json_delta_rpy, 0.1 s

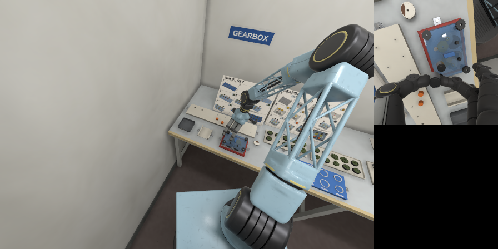R 633 -178 94, -5 7 -100, -66 75 8, 17, tips 0 -23 157, 30 95 176, 0 18 159, -30 94 177. Base. Camera 16 199 930, 63 -3 -78, -5 -100 0

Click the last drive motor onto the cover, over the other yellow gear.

{"arm": {"position": {"x": -10.0, "y": -8.4, "z": -4.9}, "grip": 0.02}}
